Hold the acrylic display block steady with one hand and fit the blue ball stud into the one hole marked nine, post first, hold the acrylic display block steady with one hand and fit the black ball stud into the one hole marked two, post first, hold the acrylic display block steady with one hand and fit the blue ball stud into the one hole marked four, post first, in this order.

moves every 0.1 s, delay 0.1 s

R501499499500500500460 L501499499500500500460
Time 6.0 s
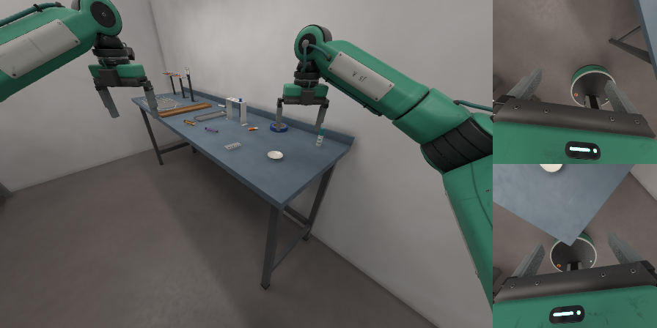C535 R541552371500600500600500494110e603537314 L420540367500600500600500494110e371526299

R498501502500503500460e496497501 L505502504503503500460
R494503506500507500460e493492501 L511507513507507499463e503496501
R488507513500511500500e486486502 L519516525511511499500e506498505
R482511521500514501460e478484503 L528523536513514498500e510505513
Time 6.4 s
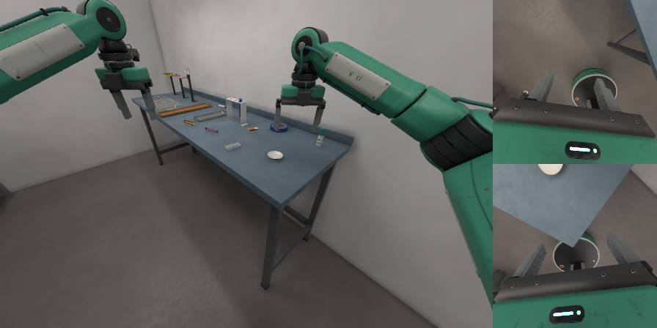C535 R539553373500600500599500488095e601536314 L423543371501600506599500488063e371526299

R479514525501516501460e473484505 L534529543514516497500e513513519
R479515526501516500460e469492508 L536531546515516496500e513519522
R479516525501516500468e468502511 L536531544515516495500e512525522
R478517524501516501500e467508512 L536531543515516494500
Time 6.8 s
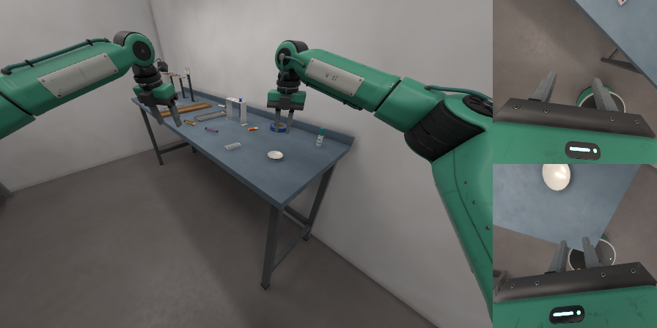C535 R530559383500600500594500466016e592530316 L437555388509597524594500466062e375530305

R478520523501516501500 L537532542515516493500
R480521521501516500500 L537533541514516493500
R480523520501516500500 L537534540514516492500
R481525518501516501500 L537535539513516491500
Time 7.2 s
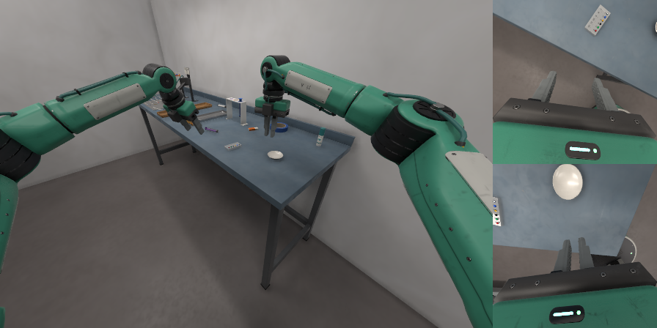C535 R521567393499600501584501445013e579533320 L452569406525589538584500445062e380540313

R482527516501516501500 L537537537513516490500e517534517
R484529514501516500500 L536538535512516490500
R486527510501515500500 L532536530511515490500
R489525506501514501500 L528532523510514490500
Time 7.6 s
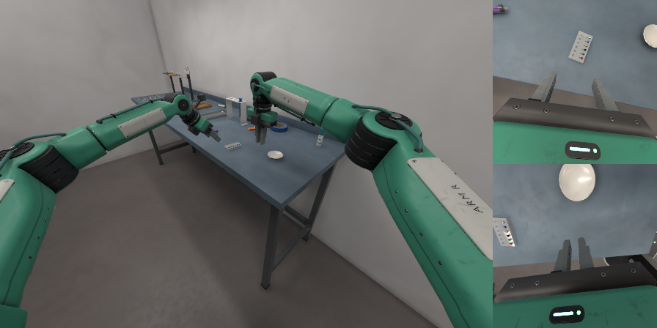C535 R514579400499600501569502427013e567539323 L467584421546577543569500427062e387553320

R493519503501512501500 L521524516508512490500
R496513500501511500500 L515516509507510491500
R498506499501507500500 L509509504505507494500
R500502499500503500500
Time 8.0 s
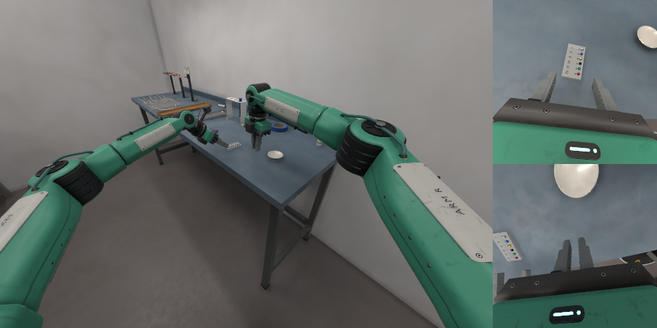C535 R511587402499600502555503417013e564543324 L475593427563566542556500417062e393567323

hold
hold
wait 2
R502498498
R502498497 L502498498
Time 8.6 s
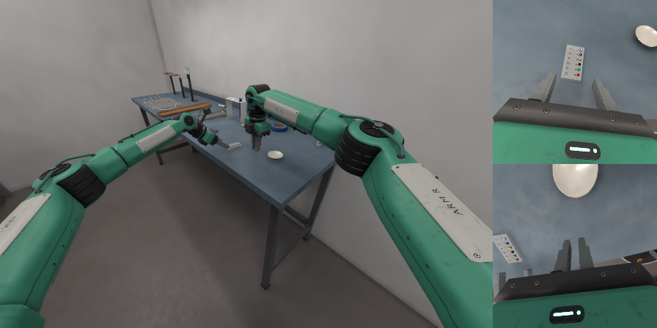C535 R511587402499600502554502416013e563544324 L475594427564565542554500416062e393569323

R502498497 L502497498
hold
hold
hold
L503504503
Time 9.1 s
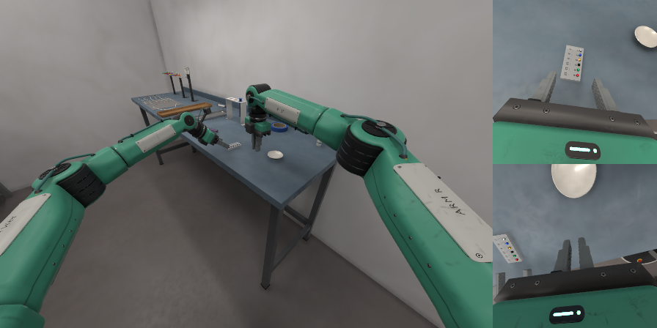C535 R511587402499600502554502416013e564543324 L475594427564565542554500416062e393569323

L506509506500501500500
L507512507
L505512506500501500492
L503510503
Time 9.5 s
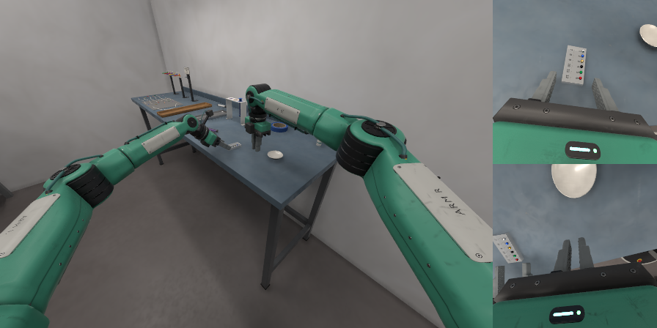C535 R511587402499600502554502416013e564543324 L477598430565565541554500416062e397571325

L502507500501500500495
hold
hold
hold
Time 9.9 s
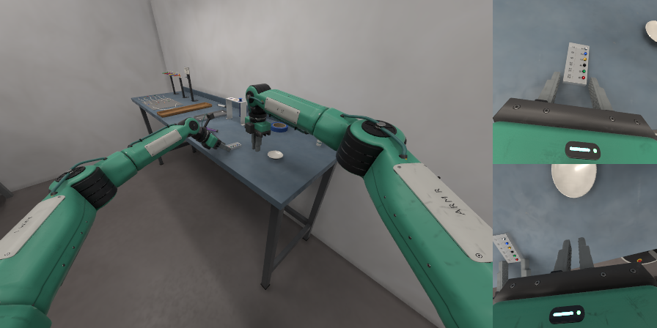C535 R511587402499600502554502416013e564543324 L477600431565564541553500415050e398573325

L501499499500500500492
hold
L501499498500500500492
hold
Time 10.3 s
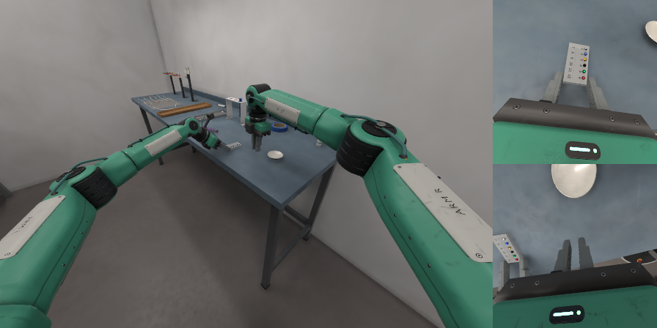C535 R511587402499600502554502416013e564543324 L477600431565564541553500415039e398573325

hold
L501499499
L501499499500500500492
Le504498502
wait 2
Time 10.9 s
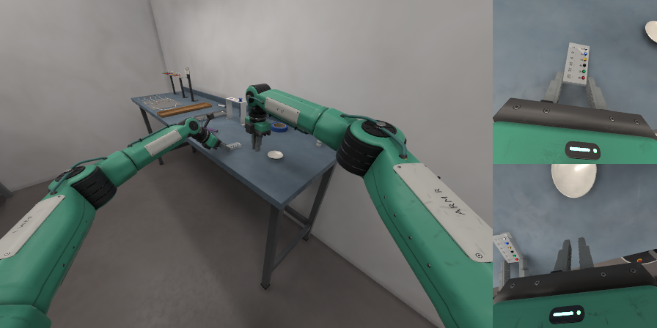C535 R511587402499600502554502416013e564543324 L478600431565564541553500415039e398572325

hold
L501497498
L503496496
R501498498 L506496491
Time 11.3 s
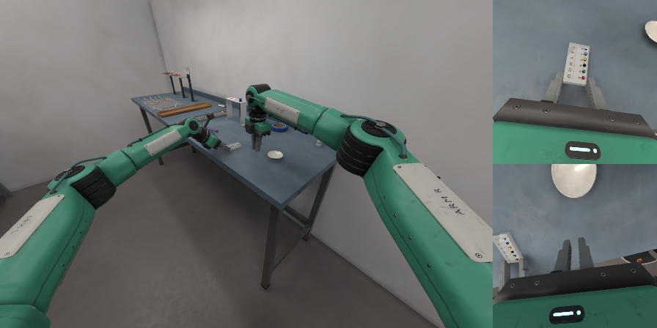C535 R511587402499600502554502416013e564543324 L478600430565564541553500415039e398572325

R501498498 L509496486
L515497477
L521497468500500500500
R501501498 L525498463e488496494
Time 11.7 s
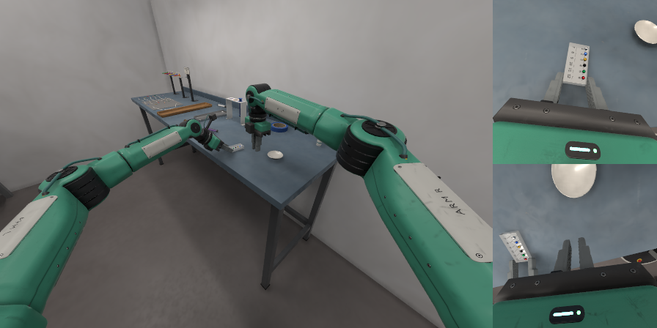C535 R511587402499600502554502416013e564543324 L482600423565564541554500416039e395571324

R501503498 L525498463e490494495
R501506499 L525499463e493494497
R501509499 L524500464e494496497
R500510499 L521498468e496496498
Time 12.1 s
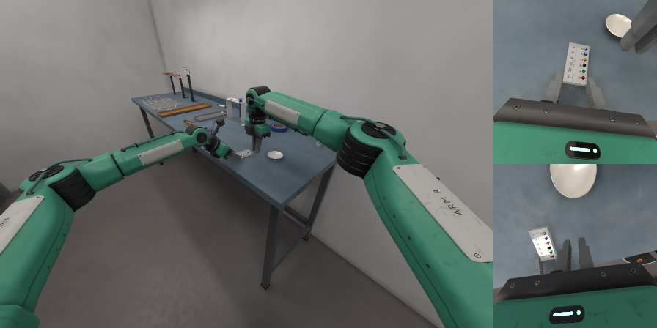C535 R511589402499600502554502416013e565544324 L492600408564564541554500416039e389569321

R500511499 L518498473
R500511499 L513500481
R501509500 L509500487
R501506499 L505502493
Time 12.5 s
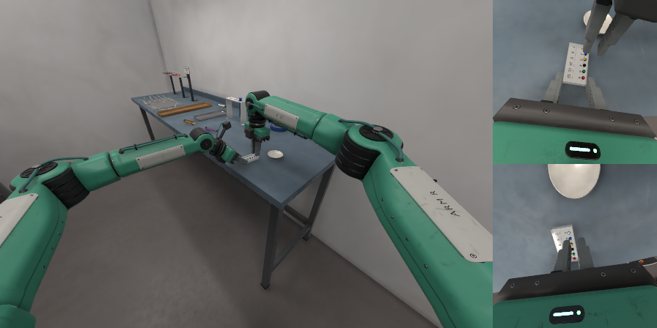C535 R510592403499600502555502417013e564545326 L497598399564564542554500416039e387565320

R501504499 L502502497
hold
hold
hold
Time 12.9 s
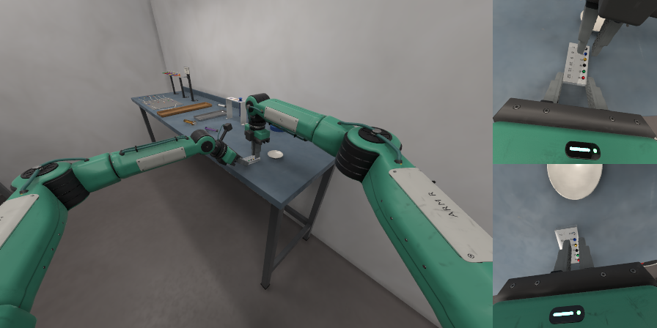C535 R510594403499600502555502416013e565546326 L498599398565564541554500416039e387566320

R501504499500501500500
R501508499
R501509499
R501505499
hold
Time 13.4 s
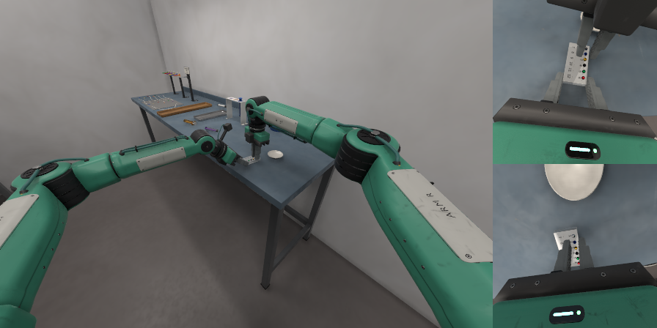C535 R510596403499600502554502416013e565548326 L498599398565564541554500416039e387566320

hold
R501499498
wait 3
R501499499500500501497
hold
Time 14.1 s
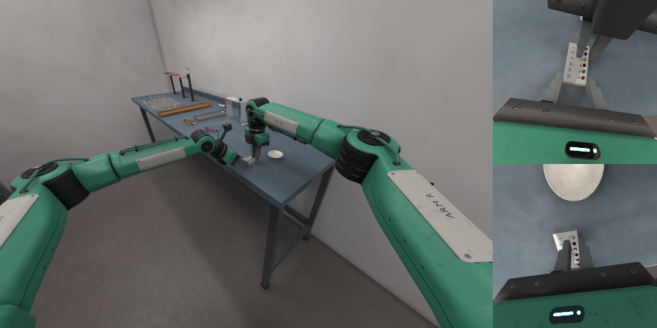C535 R510597403499600502554502416013e565548326 L498599398565564541554500416039e387566320

hold
R501499498501500500497
hold
R501499498500500500497
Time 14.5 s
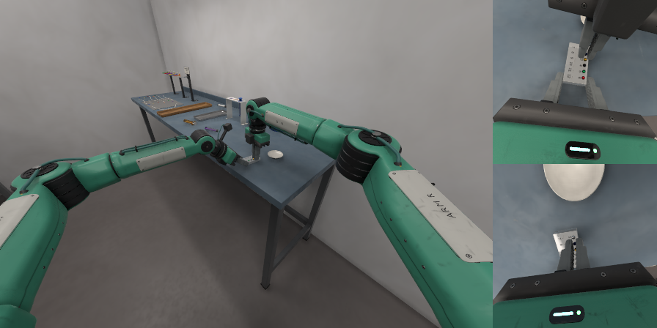C535 R510597403498600503554503416005e566548326 L498599398565564541554500416039e387566320

R501499499
hold
hold
hold
R501497498500500500507
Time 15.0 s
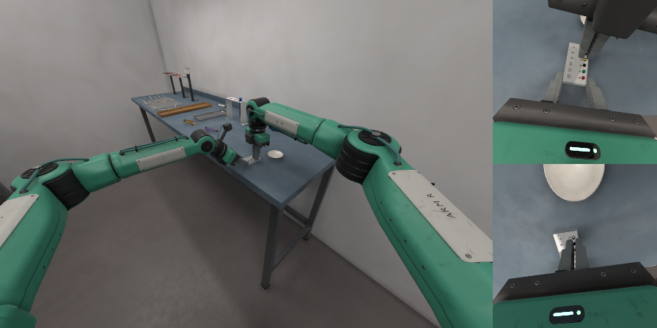C535 R510597403498600502554503416004e566548326 L498599398565564541554500416039e387566320

R501495498
R501491498
R500490499500500500507
R499490500
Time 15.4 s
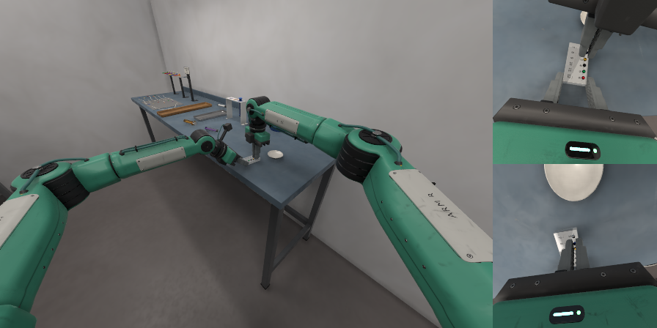C535 R510595403498600502554503416005e565547326 L498599398565564541554500416039e387566320

R496492501
R493494502
R490496503
R491498503
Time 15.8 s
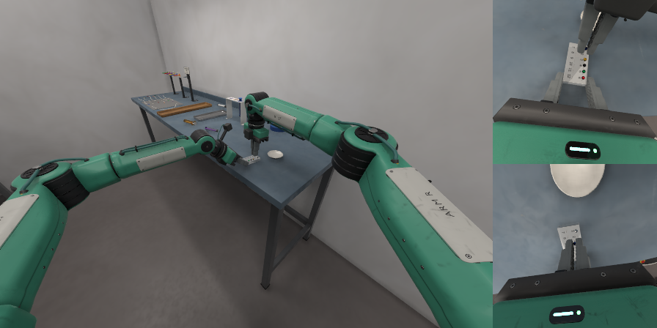C535 R508592404498600502554503416005e562546326 L498599398564564542554500416039e387566320

R493499502
R497501500
R500502499
R501503499
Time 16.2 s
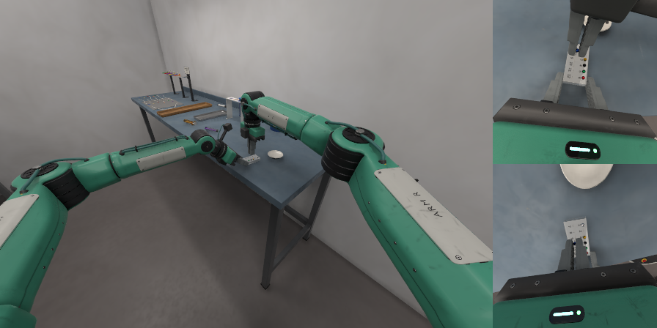C535 R505592406498600502554502416005e556546326 L498599398565564541554500416039e387566320

R501503498
hold
hold
hold
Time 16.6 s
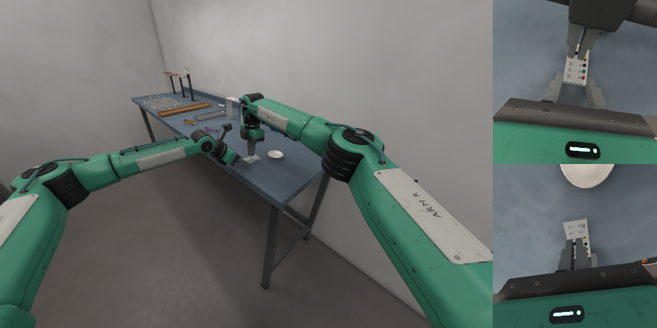C535 R505594406498600502554503416005e557547326 L498599398565564541554500416039e387566320

R502499498500500500490
R502500498
R502501498
R501502498
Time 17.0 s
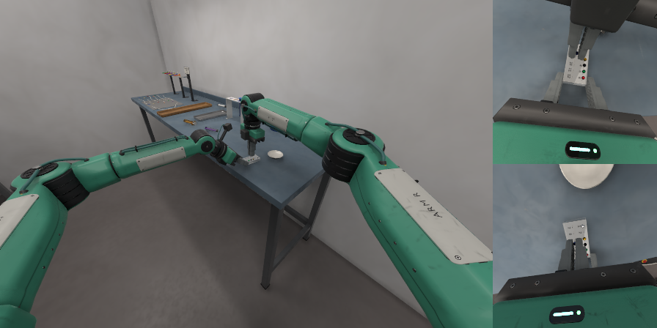C535 R505594405499600502554502416004e557547326 L498599398565564541554500416039e387566320

R501502498
R501501499
R501500499
hold
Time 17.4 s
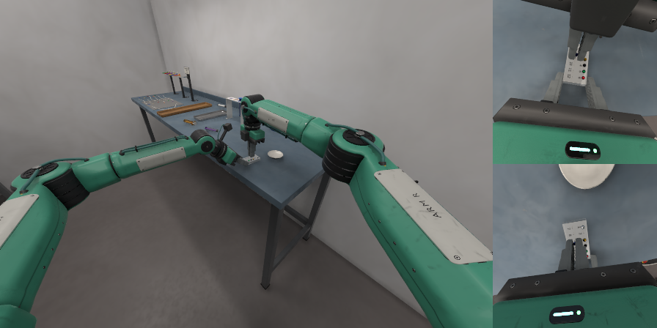C535 R505595405499600502554502416004e557548326 L498599398564564542554500416039e387566320

hold
R501501498
R501502498
R501503499
R501503499
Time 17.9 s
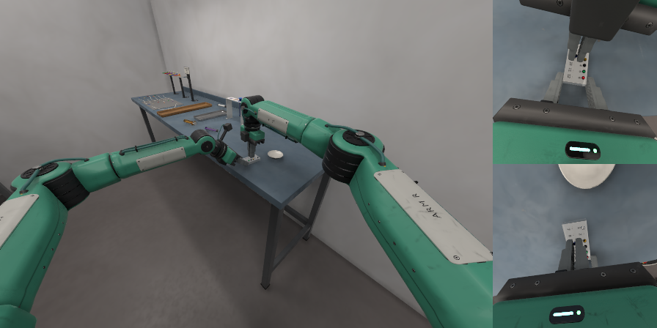C535 R505596405499600502554502416004e557548326 L498599398565564541554500416039e387566320

hold
R501502499501500500510
R501501499501500500505
hold
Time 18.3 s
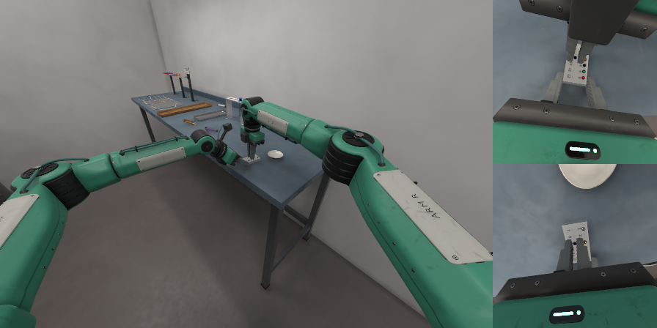C535 R505597406499600503554503416013e557549326 L498599398565564541554500416039e387566320

R501499498
hold
hold
R501495498
R501491498500500500506
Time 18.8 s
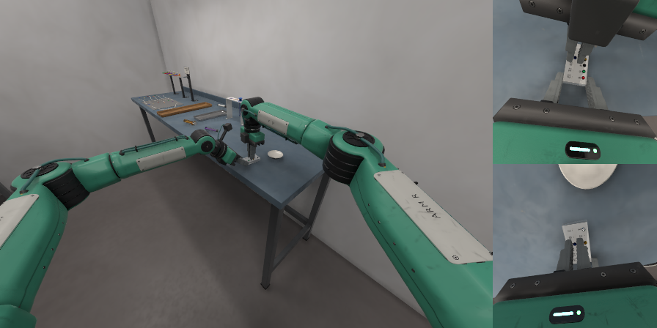C535 R505597406499600503554503416008e558549326 L498599398565564541554500416039e387566320

R501491496
R500494493
R501496489
R501498487
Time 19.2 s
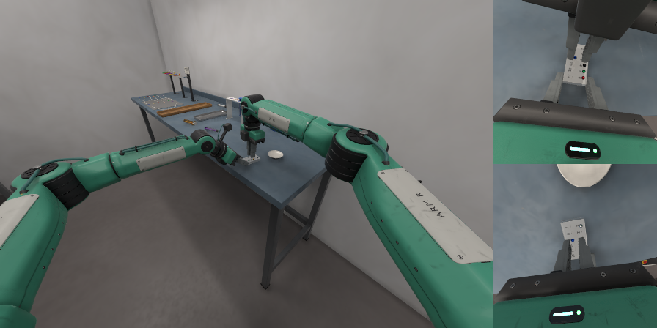C535 R505594404499600503554503416014e559547326 L498599398565564541554500416039e387566320

R502500488
R501502491
R501504495
R500505497
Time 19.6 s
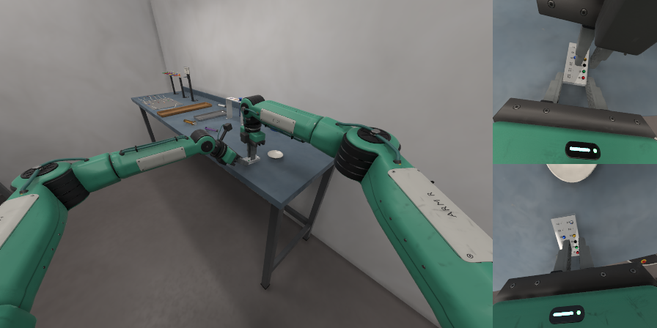C535 R505595400499600503554503416014e564547326 L498599398564564541554500416039e387566320

R500505498
R501504498
hold
hold
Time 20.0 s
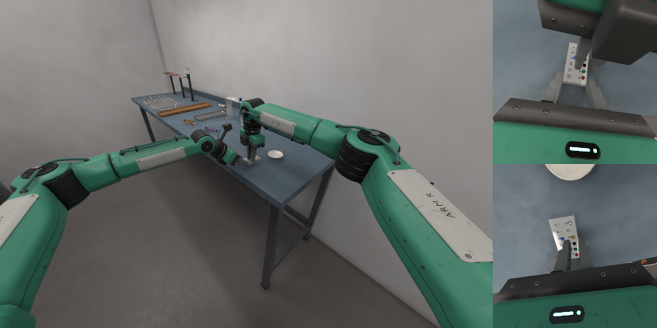C535 R505597400499600503554503416014e565548326 L498599398565564541554500416039e387566320

hold
R501497499
R501497500
hold
R500500499
